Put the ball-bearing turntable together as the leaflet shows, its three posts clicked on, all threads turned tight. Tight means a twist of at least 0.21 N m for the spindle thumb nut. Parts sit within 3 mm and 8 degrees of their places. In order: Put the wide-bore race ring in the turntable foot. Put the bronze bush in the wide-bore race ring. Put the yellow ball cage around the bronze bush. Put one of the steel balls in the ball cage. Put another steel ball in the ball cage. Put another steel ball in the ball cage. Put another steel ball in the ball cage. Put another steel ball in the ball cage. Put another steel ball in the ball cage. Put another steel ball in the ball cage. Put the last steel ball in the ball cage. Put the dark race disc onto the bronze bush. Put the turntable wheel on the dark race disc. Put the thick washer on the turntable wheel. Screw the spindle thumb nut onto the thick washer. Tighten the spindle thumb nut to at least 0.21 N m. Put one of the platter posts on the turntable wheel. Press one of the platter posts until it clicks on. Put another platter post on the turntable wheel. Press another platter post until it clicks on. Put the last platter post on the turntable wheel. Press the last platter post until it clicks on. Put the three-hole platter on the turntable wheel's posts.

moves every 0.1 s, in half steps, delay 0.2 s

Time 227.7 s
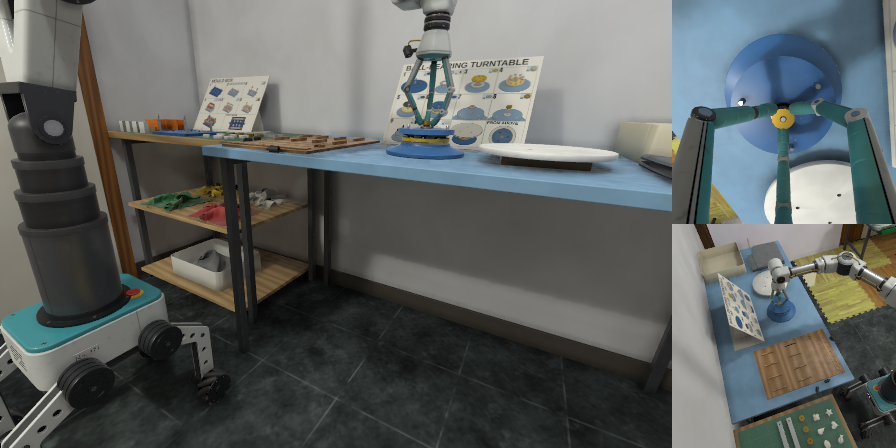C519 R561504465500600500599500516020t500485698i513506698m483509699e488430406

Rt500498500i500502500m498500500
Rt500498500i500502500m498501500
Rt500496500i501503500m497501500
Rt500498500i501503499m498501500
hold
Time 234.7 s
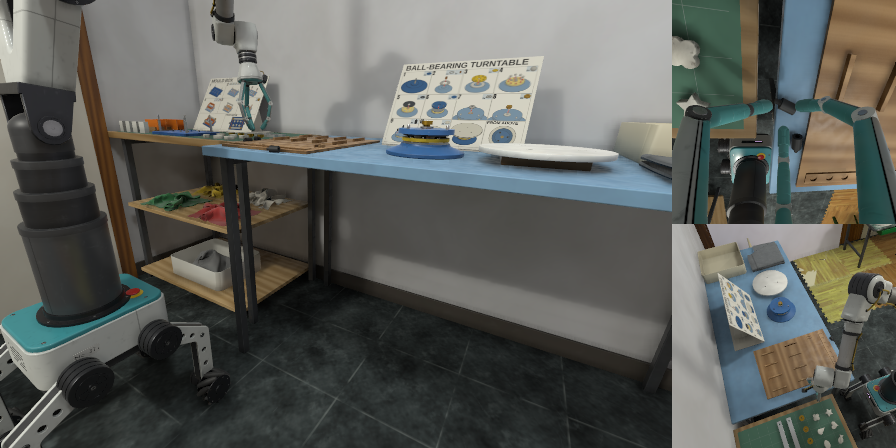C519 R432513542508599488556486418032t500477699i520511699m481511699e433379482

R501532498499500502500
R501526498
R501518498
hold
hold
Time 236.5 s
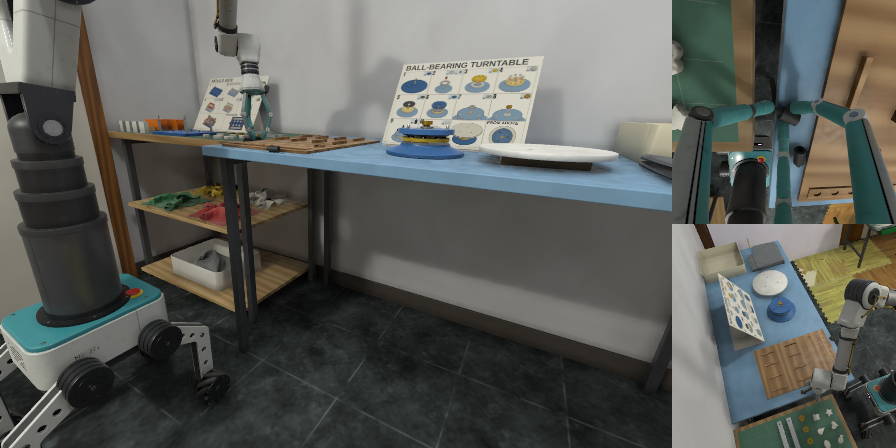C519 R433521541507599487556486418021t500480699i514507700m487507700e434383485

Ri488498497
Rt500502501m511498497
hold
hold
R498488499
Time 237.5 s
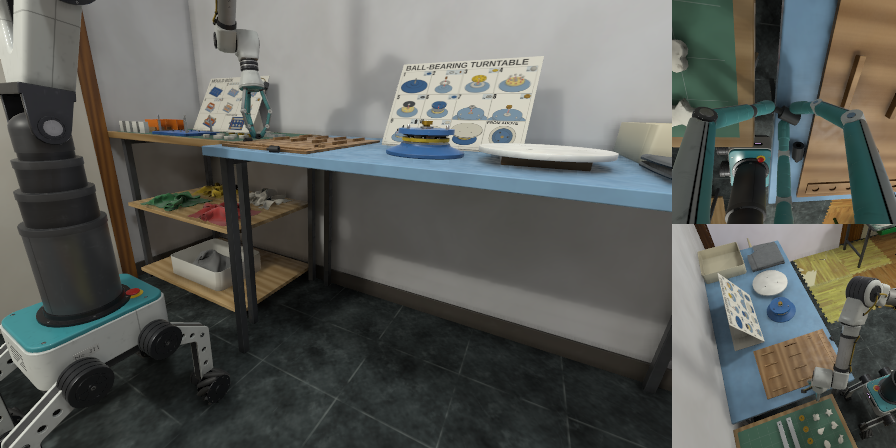C519 R433517541507599489556486418020t500480701i513507701m488507701e433381484

R564434455556502536500e682494296
R569436450561502541500e696536265
R569438450561502541500e684576251
R573442450561502539500e661612243
R583446448561502539500e630640250
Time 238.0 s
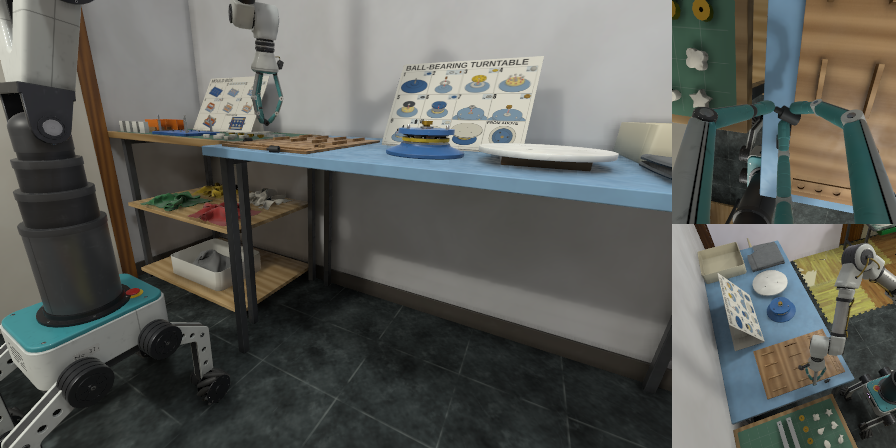C519 R443504536489598518554521418020t500480701i513507701m488507701e457376455

R590452444560502537500e595656260
R606460435557508534500
R623468426553518527500
R638480420547528520500e503706289
R646490414541532513500e477700313
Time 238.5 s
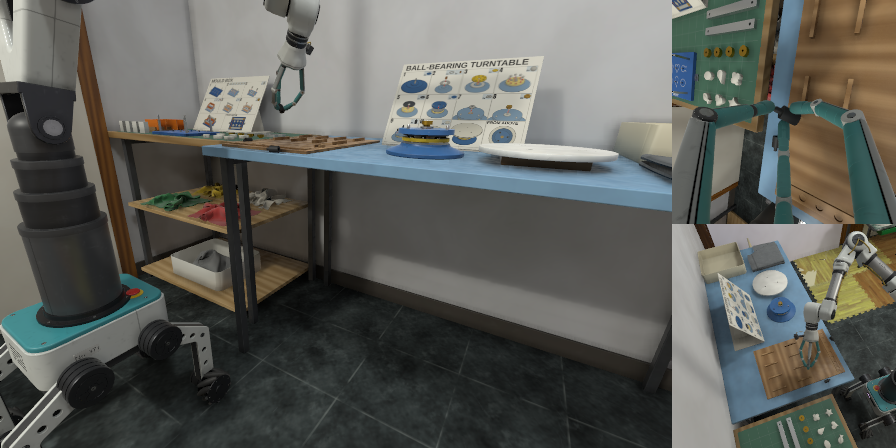C519 R459493528467577554541564435020t500480701i513507701m488507701e482400407

R651500410534532511500e460676349
R655504409532532510500
R655504409532530510500e454594409
R655506409532530510500e460550432
R657504408532530510500
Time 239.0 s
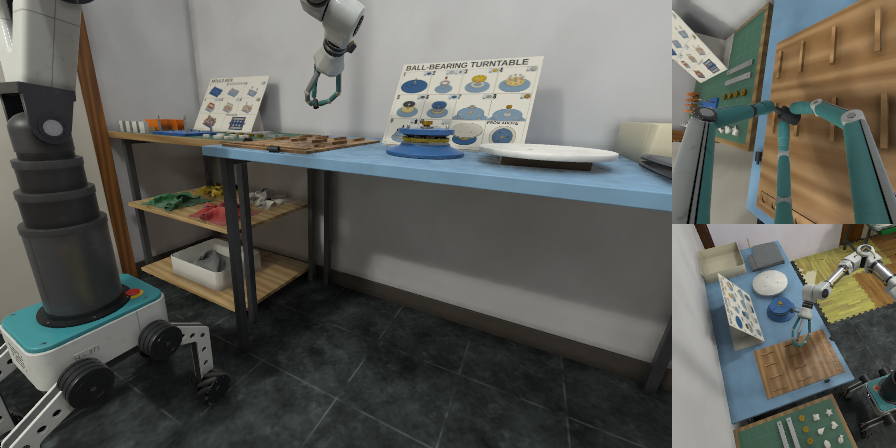C519 R490490513474556579522583448020t500480701i513507701m488507701e479435372

R658502410531532508500
R656502413533534507500
R654502413533538507500
R652502412533544505500e483540482
R649500415527552501500e478550479
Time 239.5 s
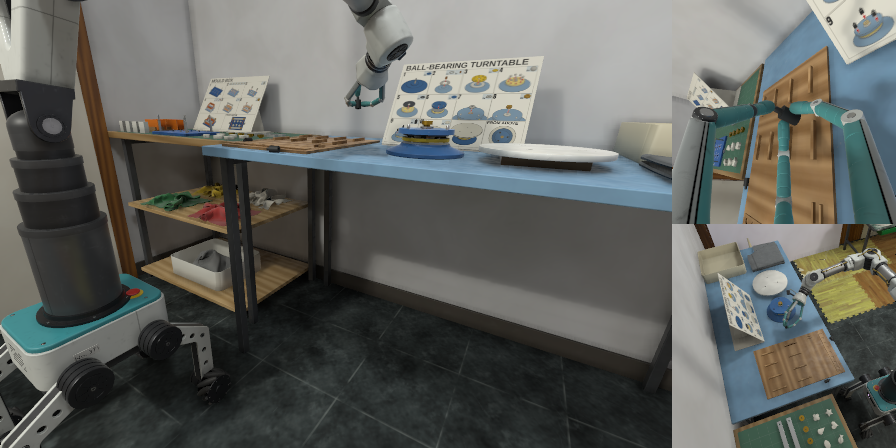C519 R522491497489536593507593465020t500480701i513507701m488507701e472444361

R638502420524558497500
R625500428522560496500e469564478
R599508439518554497500e469570484
R574520454514542498500e476568494
R548532472508528498500e485562506
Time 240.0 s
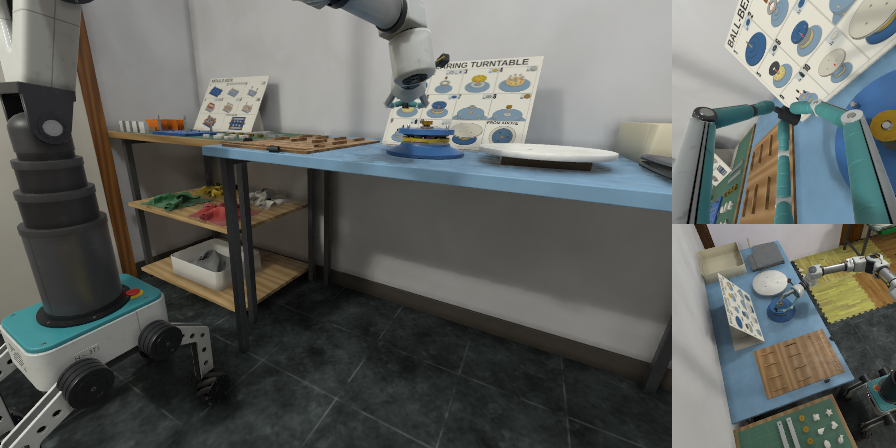C519 R552491482522519596497598482020t500480701i513507701m488507701e467453357

R527540484e494552514
R510536493e498540515
Re499526511
R498508499
hold
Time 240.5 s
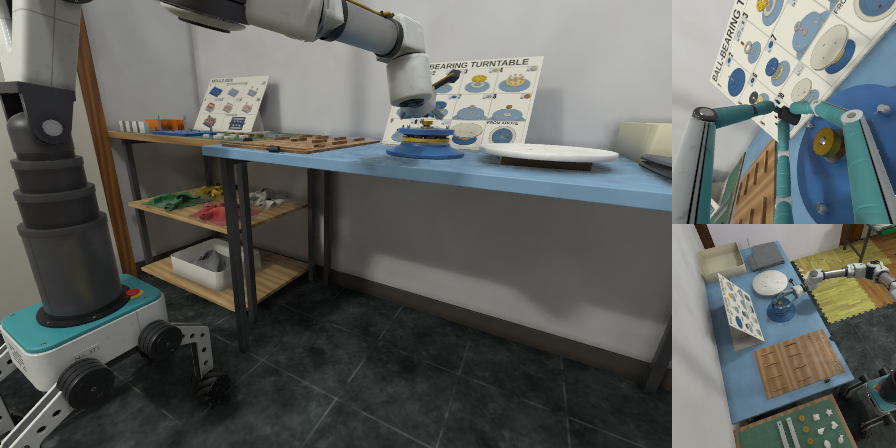C519 R562497477537514592495599487020t500480701i513507701m488507701e464463356

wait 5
R495494497
R495492497
R495492497502500499500
hold
R498496499
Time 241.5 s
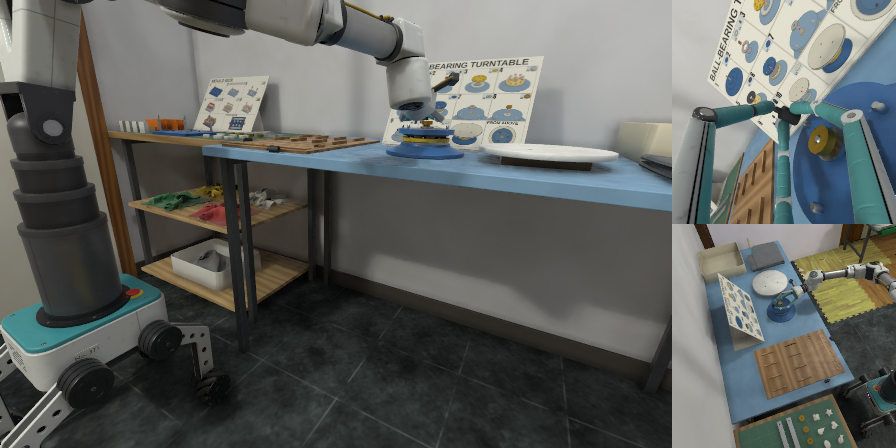C519 R562498477537514592495599487020t500480701i513507701m488507701e463464357

hold
hold
R496496499
R496500499
R495504497499500498500e494528508
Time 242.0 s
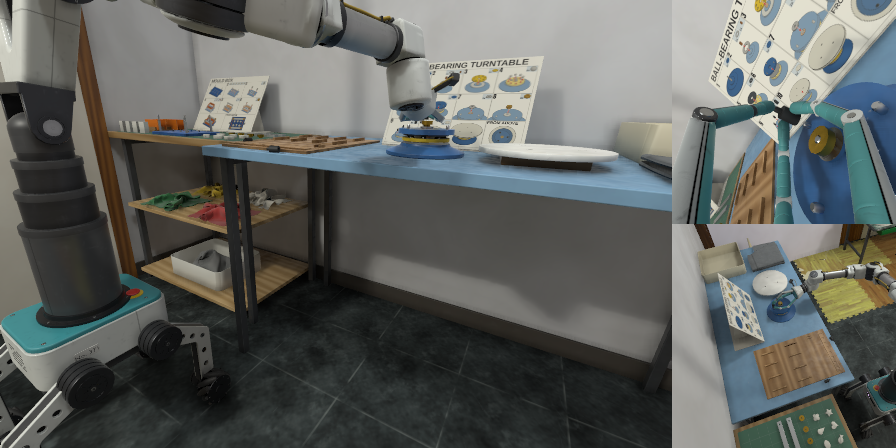C519 R562498477537513592495599487020t500480701i513507701m488507701e463465357

R495508495e479570514
R495510497501500498500e465604524
R496510499e466602528
R496508501e475580528
R496506501e484554523
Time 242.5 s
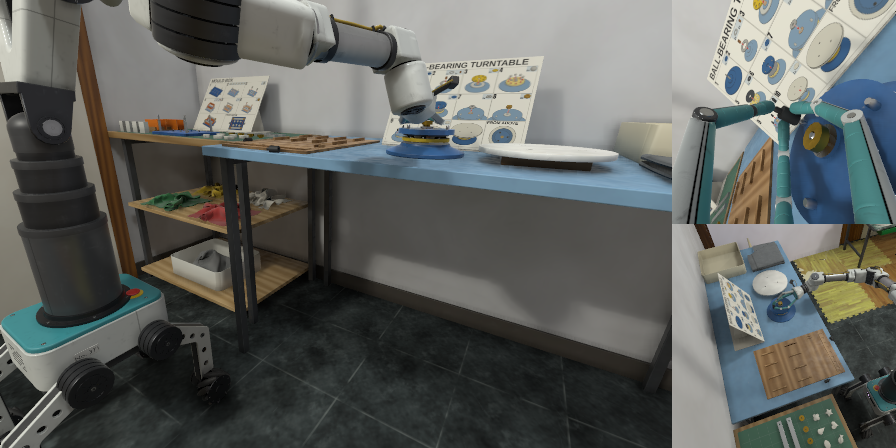C519 R562500476537513592496599488020t500480701i513507701m488507701e461472357

R496506499e489542522
Re494528516
hold
hold
hold
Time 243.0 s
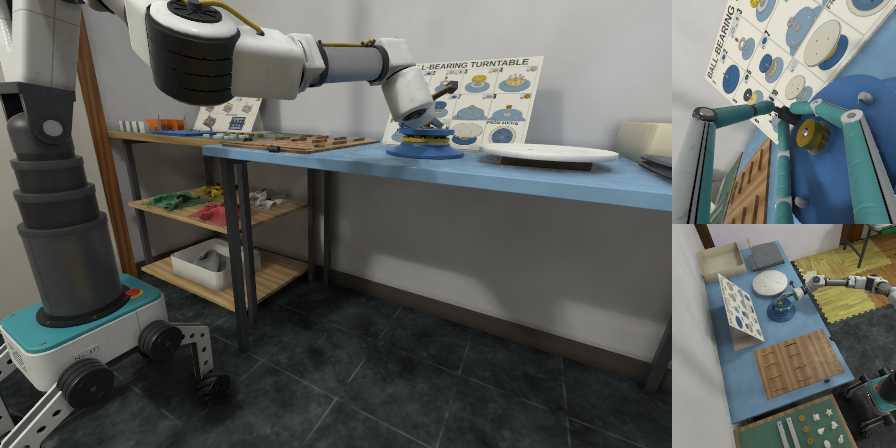C519 R562501477537513592497599488020t500480701i513507701m488507701e457483361

Rt500495500i502501500m498501500
Rt500494500i506503500m495503500
Rt500494500m496503499
Rt500498500i505503500m496503499
Rt500501499i501501499m495503499
Ri499500499m494504500
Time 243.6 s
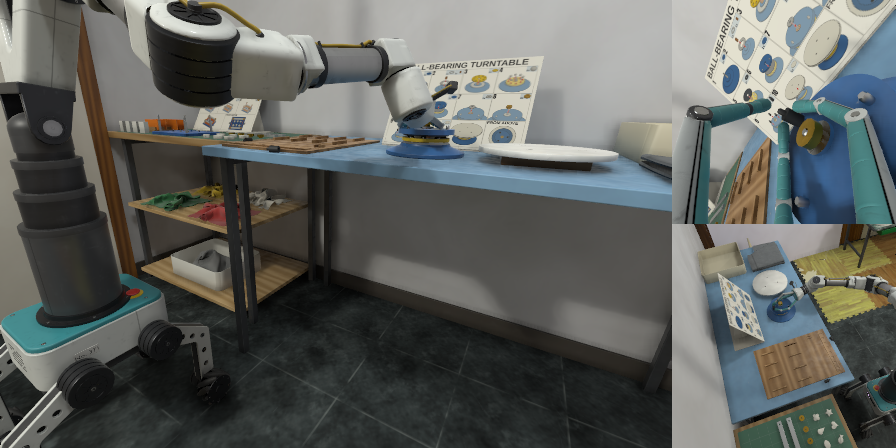C519 R562501477537512592497599488030t500475701i518510701m484509701e456483361

Rt500502500i498499500m495504501
Rm497503502
R498498499499500498500m501502501
Rm505500501
Rm507500500
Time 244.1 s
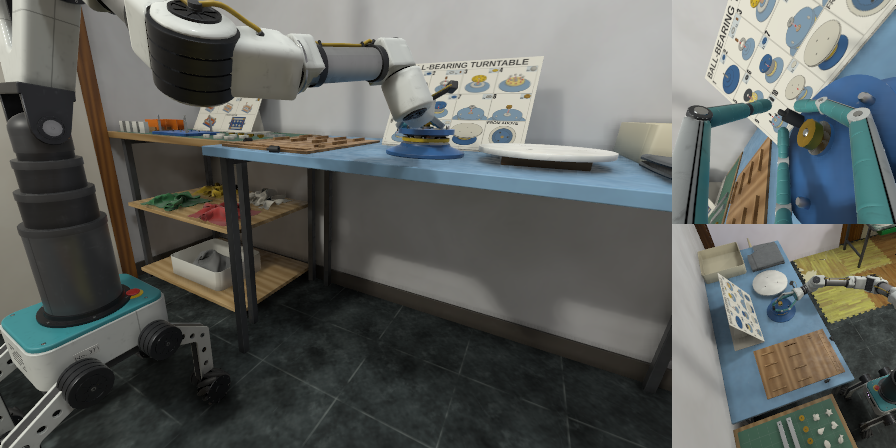C519 R562501477537513592496599488034t500476701i518510701m478512701e457483361

Rm508500500
Rm507500499
Rm503500498
Rm497501499
Rm495500499
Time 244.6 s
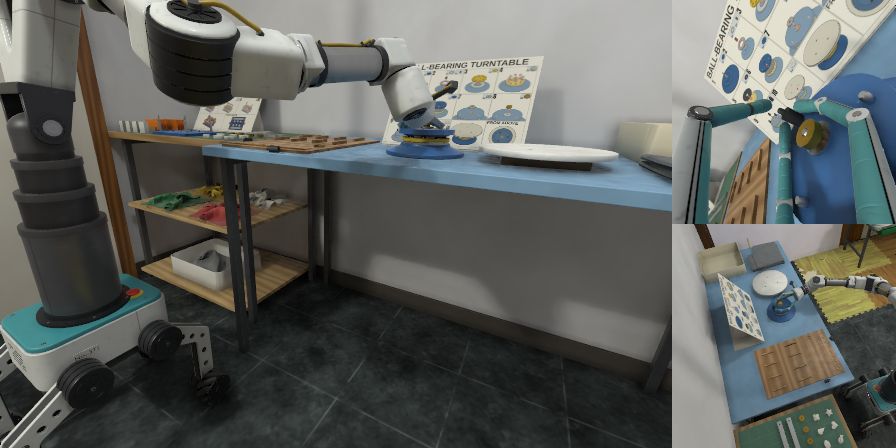C519 R562502476537513592497599487028t500476701i518510701m486510701e457483361

Rm493500500
Rm492502500
R495494497t500502499i501501499m499503500
R490486486t500501499i502501499m500504500e498494492
R486476473498500501500i502501499e497472474
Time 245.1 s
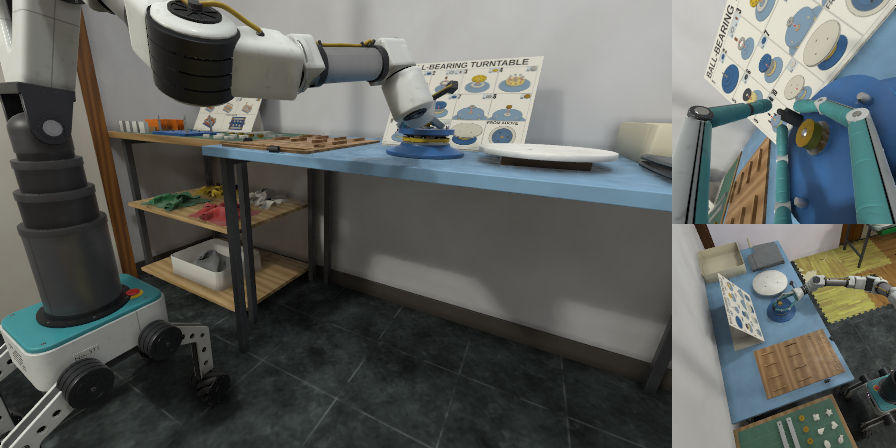C519 R562502476537513592497599487031t500476701i518510701m480508700e457483361

R487458468492500502500m500502500e509426456
R489442474483500507500m500500499e526378451
R492446488470500512500m500499500e544346463
R494460502461500515500e549342482
R495474512455500519500
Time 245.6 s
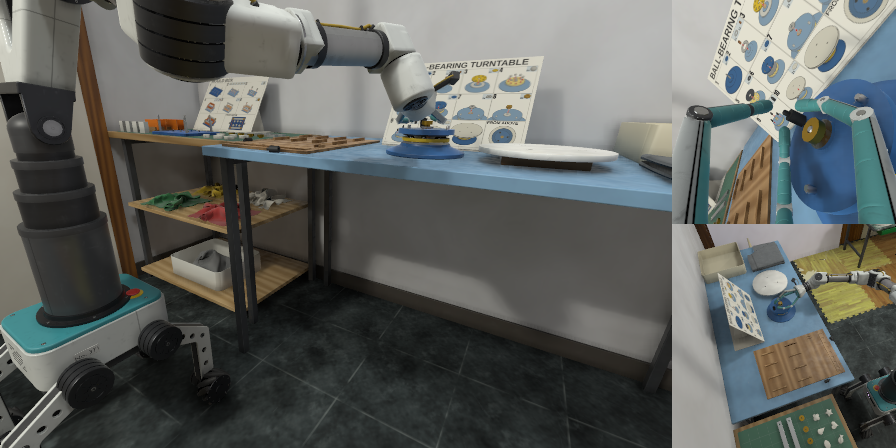C519 R561497472537516591496599484033t500477700i519511700m481512699e457474354

R495480518448498521500
R495480520435498527500
R500480521422500532500
R503480520414502534500
R507480519408504536500
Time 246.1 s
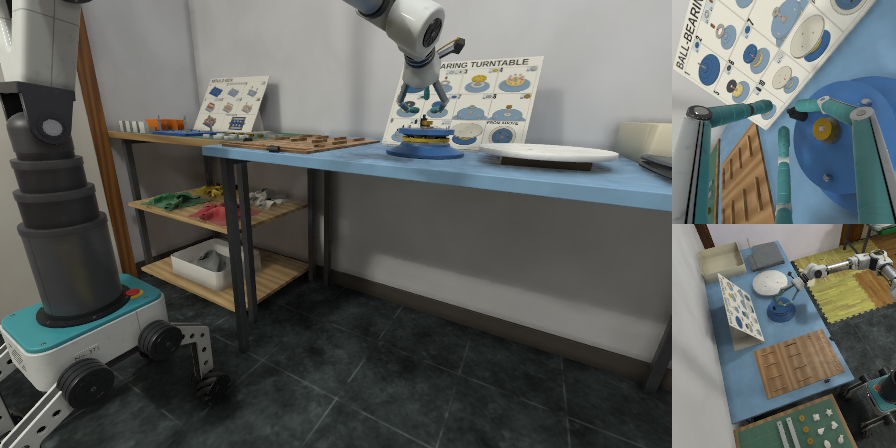C519 R560494472532548582484588455032t500477700i520511700m480511700e466447354

R507482517408504536500
R505482519408502536500
R503484520414502532500e565418719
R501486518425500529500e544426716
R499486513440500523500e524446691
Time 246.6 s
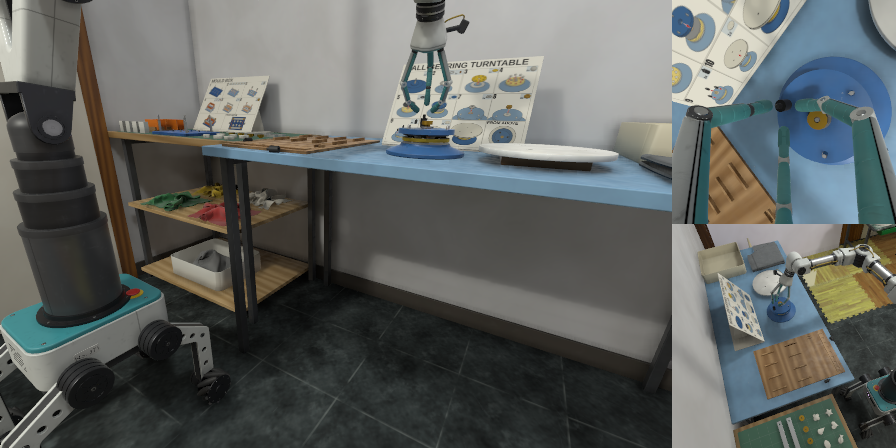C519 R561494473515590540468543415032t500477700i520511700m480511700e482432380

R498486509457500516500
hold
hold
hold
hold
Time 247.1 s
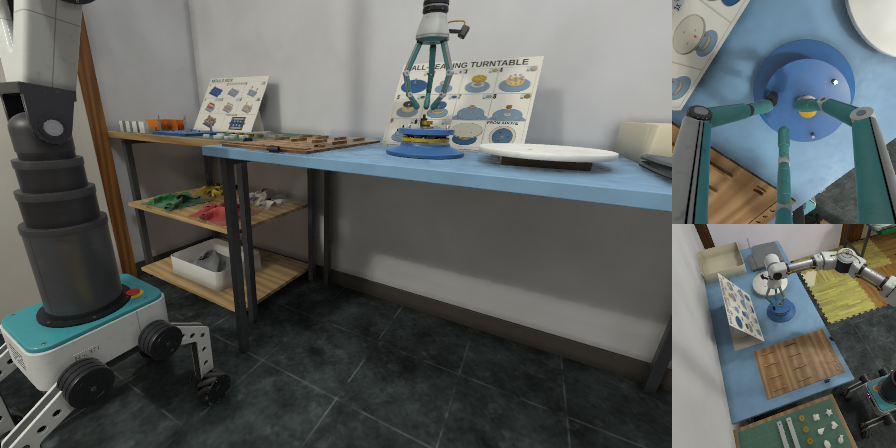C519 R561493473500600502464502407032t500477700i520511700m480511700e488421413

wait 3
R496498499
hold
hold
R493498498
R493502498
R491506498
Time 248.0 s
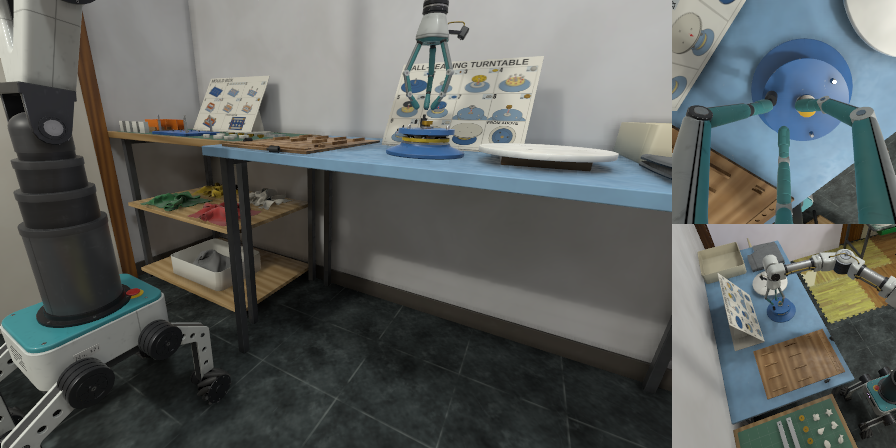C519 R561494473500600500464500407032t500477700i520511700m480511700e488421414

R491510498
R491510498
R493510498
R495508497
R496508499
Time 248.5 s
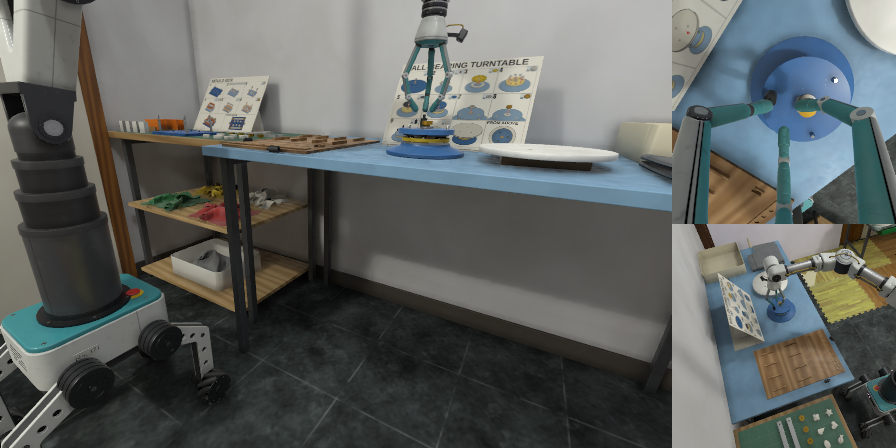C519 R560495473500600500464500407032t500477700i520511700m480511700e488422413

R496506499
R496508499
R496510499
R498512499
R497514497
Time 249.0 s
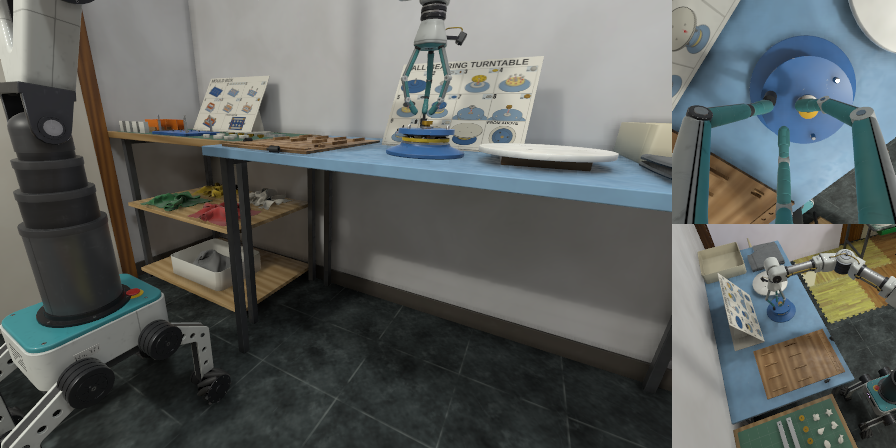C519 R560497473500600501464501407032t500478699i520511700m480511700e488422413

R497518497
R497520497t500497502
R496522495t500496502
R496522495
Rt500494503
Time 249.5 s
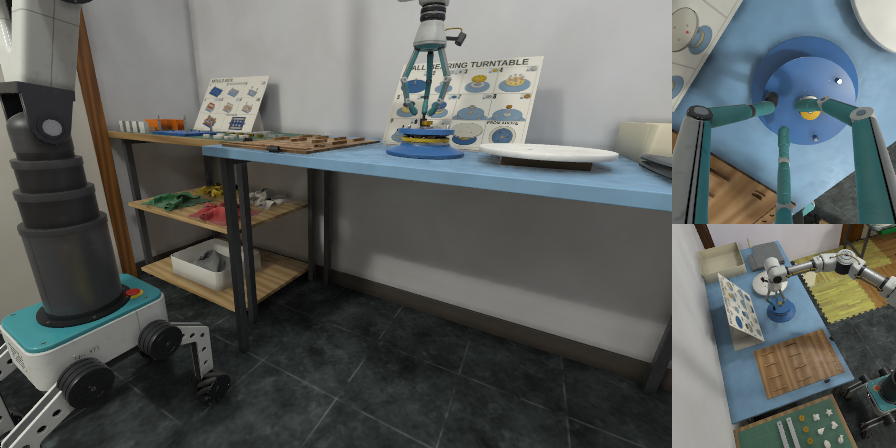C519 R560497474501600502465502407031t500480698i520511700m480511700e488423413

hold
Rt500494503
Rt500493503
hold
Rt500492503
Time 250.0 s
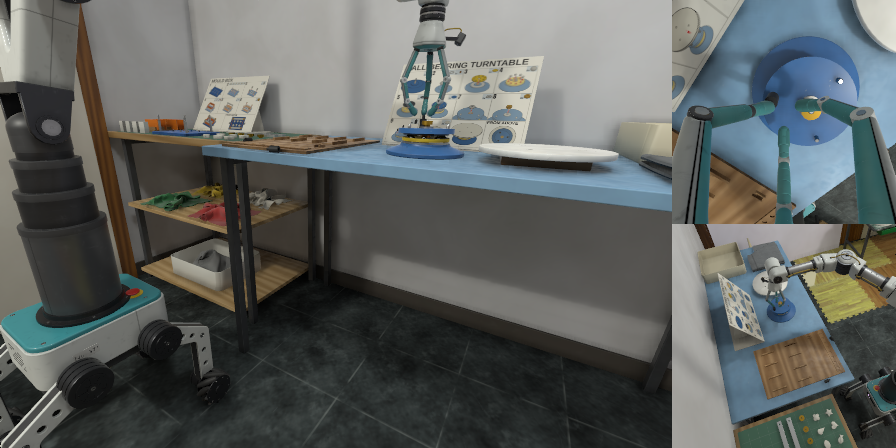C519 R560497474501600502465503407031t500480699i520511700m480511700e488423413

R498518494
R498504494t500492503
R496488495t500492503
R496472495t500492503
R495460497
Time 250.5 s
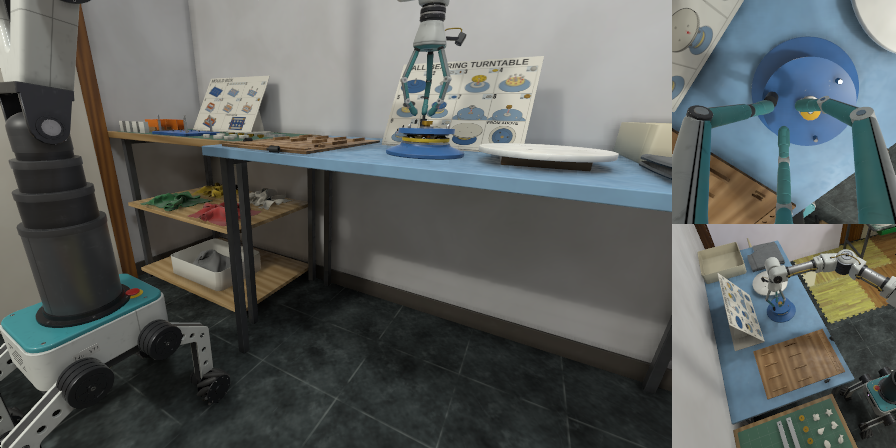C519 R560497473501600502464503407032t500479699i520511700m480511700e488423413

R494452500t500499500
R494456500t500505498
R494470500t500506498
hold
Rt500502499
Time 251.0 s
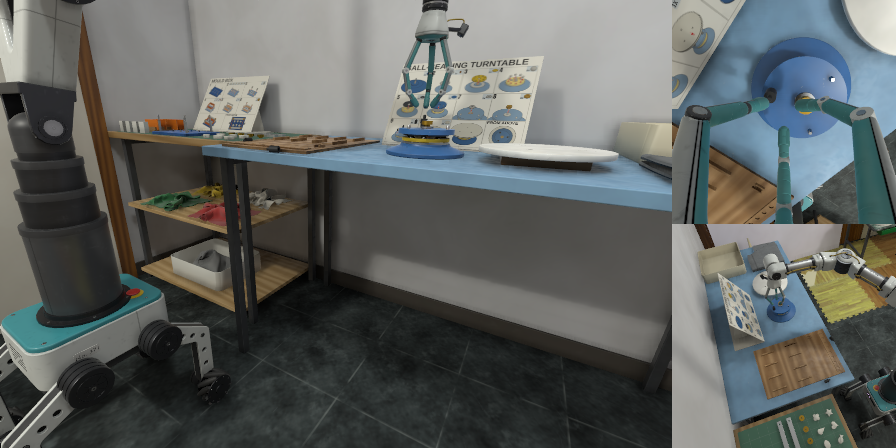C519 R560491473500600501464501407035t500473701i520511700m480511700e488421413

hold
hold
hold
B500498500
B499493500
B497483500
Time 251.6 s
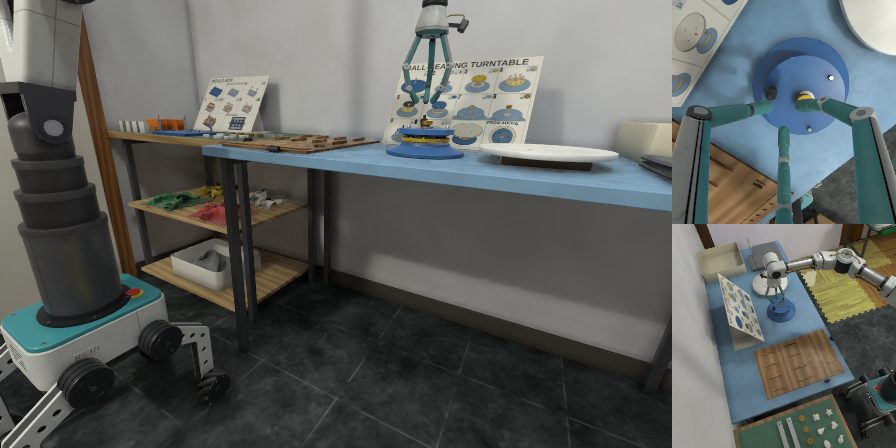C519 R560490473500600500464500407032t500478699i520511700m480511700e488421413

B495472500
B493462500
B491454500
B490448500
B490443500
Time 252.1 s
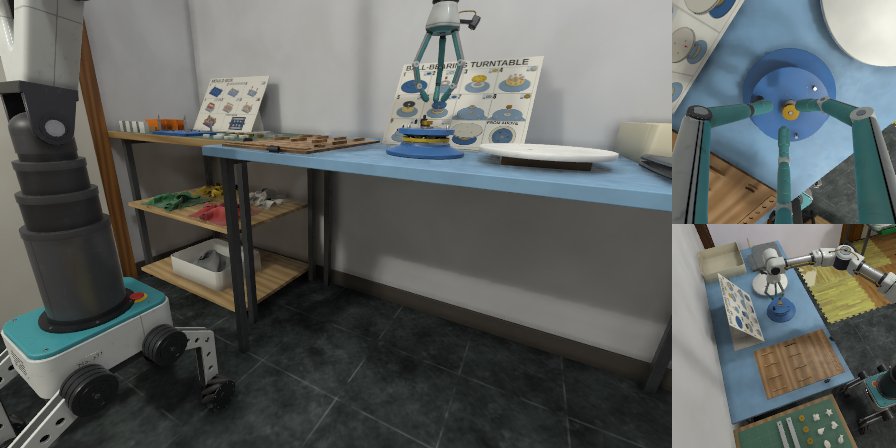C519 R567489466500600500464500407032t500478699i520511700m480511700e496421407

B489440500
B488437500
R494494500 B488437500
B489438500
B489441500
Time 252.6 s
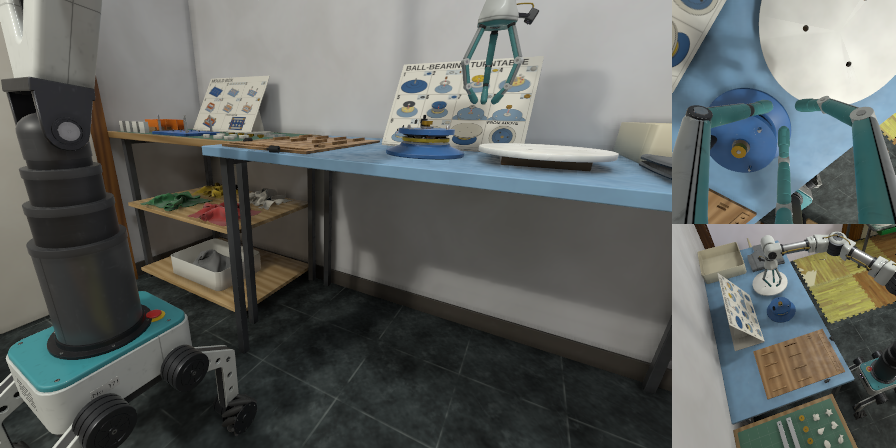C519 R591490445500600500464500407032t500478699i520511700m480511700e518421387

B490446500
B491453500
B493461499
B494470499
B496479500
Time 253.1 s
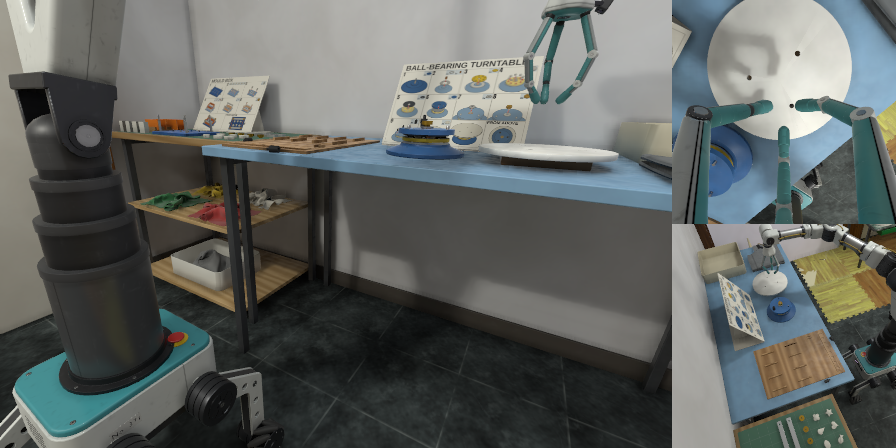C519 R613490425500600501464500407032t500478699i520511700m480511700e540421366

B498489500
hold
hold
hold
hold
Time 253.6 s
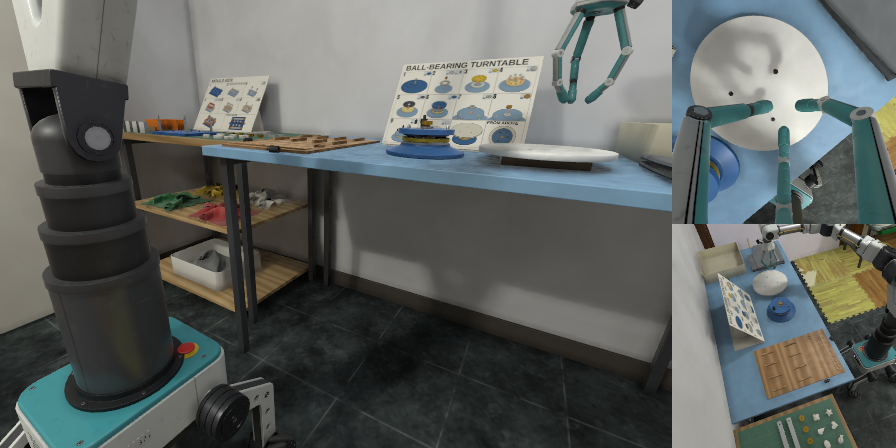C519 R620490419500600500464500407032t500478699i520511700m480511700e547420359

hold
hold
hold
hold
hold
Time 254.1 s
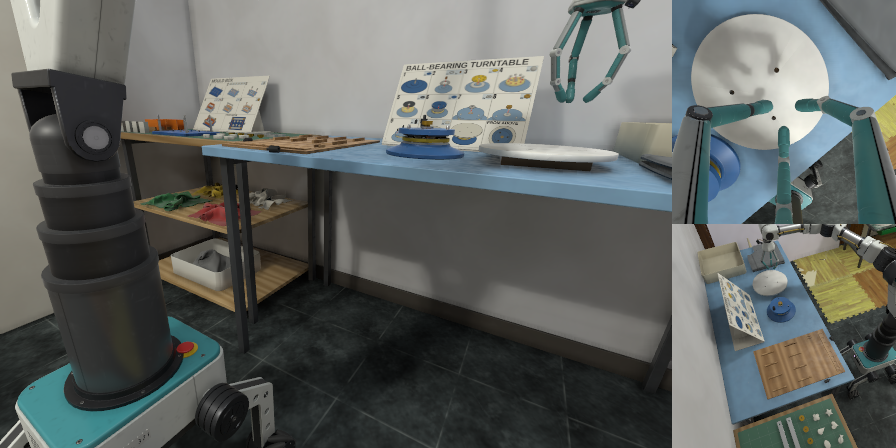C519 R620490419500600500464500407032t500478699i520511700m480511700e547421359

hold
B497494507
B492482521
B486467538
B482458548
B481457549
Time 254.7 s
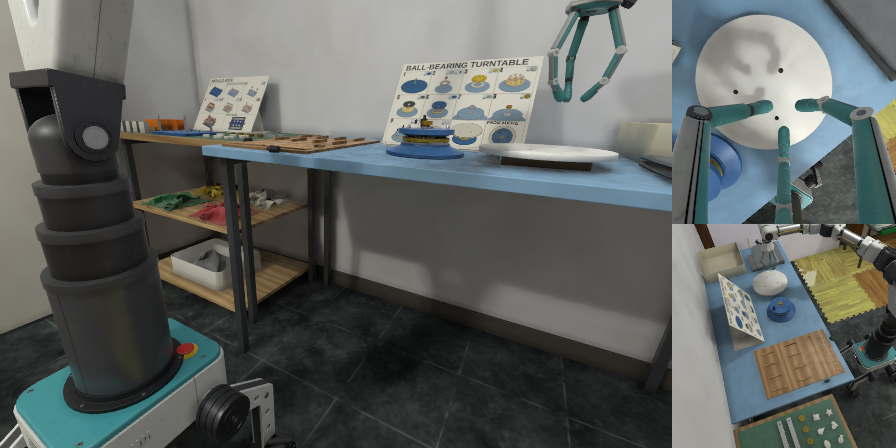C519 R619489422501600500467500406032t500478699i520511700m480511700e549421360

B484465540
B491481524
hold
hold
hold
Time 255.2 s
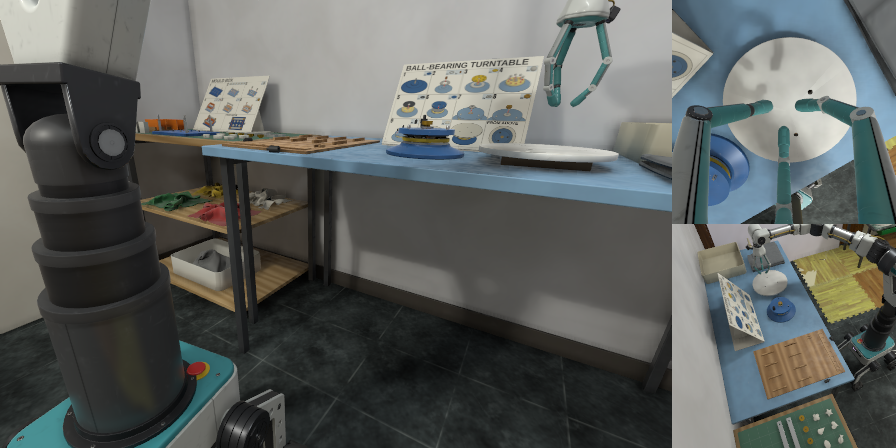C519 R625491436499600501480500402032t500478699i520511700m480511700e562421366

hold
hold
hold
hold
hold
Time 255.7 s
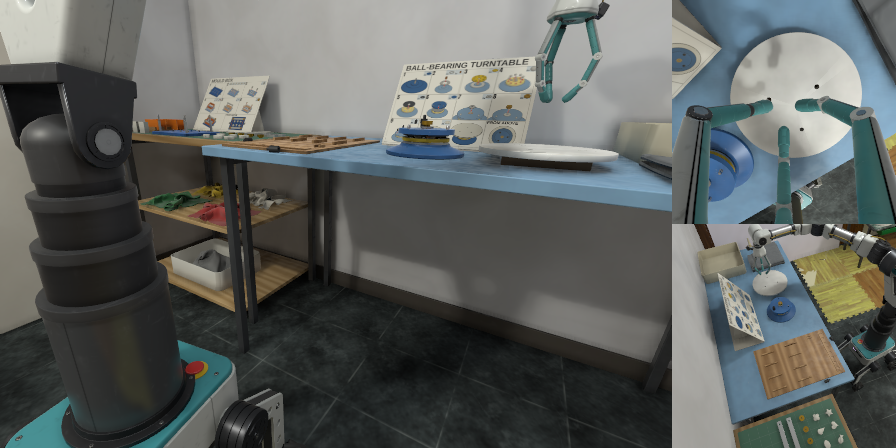C519 R622489438500600500481500402032t500478699i520511700m480511700e561420366

hold
hold
hold
R495496497500498500500
R495498497500494500500
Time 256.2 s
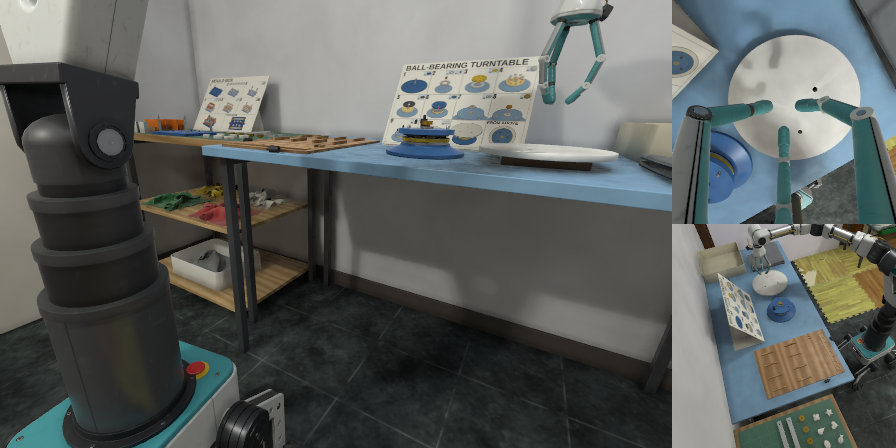C519 R623490437500600500481500402032t500478699i520511700m480511700e561421366

R493498496500486500500
R491500496500476500500
R488500495500468500500
R484502494501458502500
R481502493501450502500
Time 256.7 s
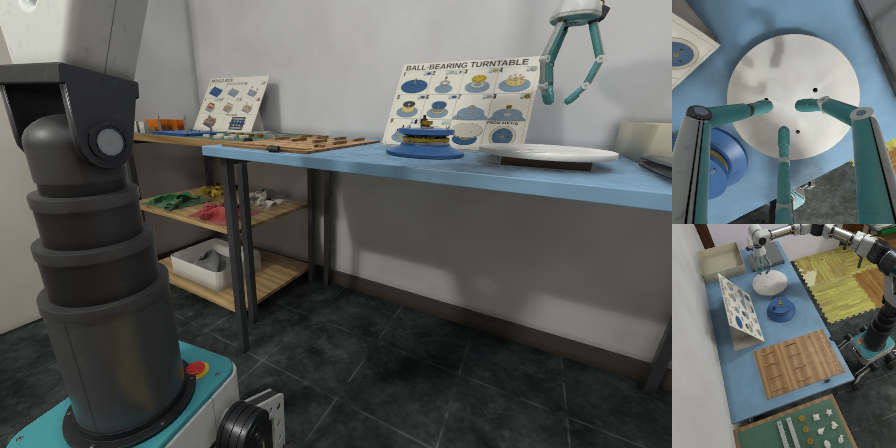C519 R622490437500600500489500401032t500478699i520511700m480511700e561421366

R479502491501440502500
R479502491501432502500
R476502490501424502500
R476504490501418502500
R474502489501412502500
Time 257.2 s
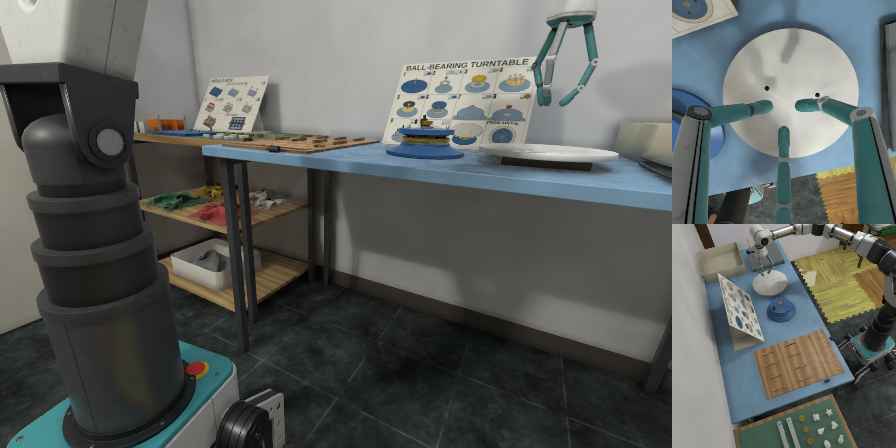C519 R619491436499600500526501403032t500478699i520511700m480511700e562422363

R472502487501406502500
R470500488501402502500
R471500485502398501500
R471500485502394501500
R470498483502392501500
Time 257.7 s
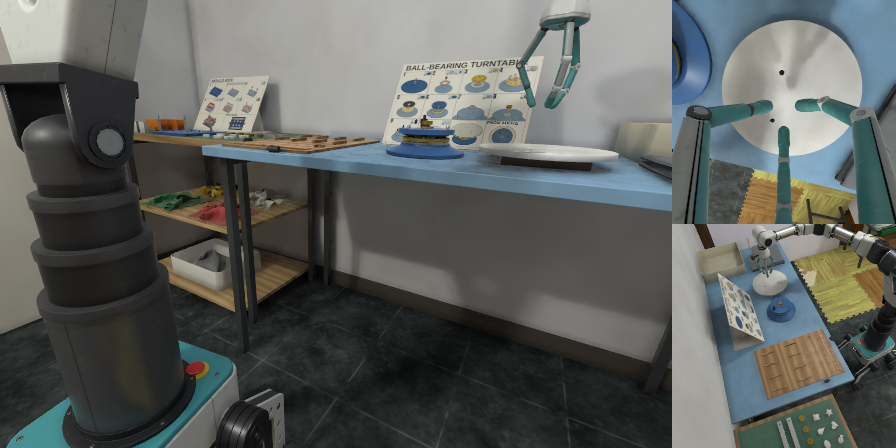C519 R615492434498600499576501436032t500478699i520511700m480511700e563424358

R469496484502390501500
R469496484502390501500
R470496483502390501500
R470496483502392501500
R472494483502394501500
